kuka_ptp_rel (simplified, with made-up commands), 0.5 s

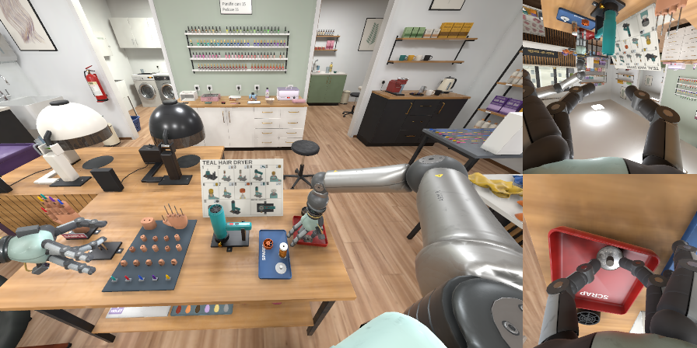R joints 90 61 -121 93 -60 -1 42, 479 -422 29, -2 0 -100, 18 98 -1, 25, tips 0 -22 145, 23 88 140, 0 21 146, -23 87 140. L joints 83 69 -93 86 -31 56 -37, 593 267 301, 16 -93 -34, 99 17 1, 43, tips 0 32 145, 23 -103 129, 0 -29 147, -23 -103 129. Torso joints 766. Base. Head -24 36. Camera 135 -35 728, 74 -32 -59, -40 -92 0

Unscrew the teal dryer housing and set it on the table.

R: PTP_REL {A1 5.57, A2 -2.43, A3 3.44, A4 4.57, A5 -7.65, A6 1.44, A7 16.60}
R: GRIP(68.6)
R: SET_thumb({thumb_x 0.0, thumb_y -17.5, thumb_z 0.2})
R: SET_index({index_x 0.0, index_y 8.1, index_z -6.1})
R: SET_middle({middle_x 0.0, middle_y 17.4, middle_z 0.1})
R: SET_ring({ring_x 0.0, ring_y 9.1, ring_z -7.1})
L: PTP_REL {A1 0.01, A2 -0.12, A3 -0.16, A4 -0.21, A5 0.11, A6 0.11, A7 -0.02}
L: GRIP(43.5)
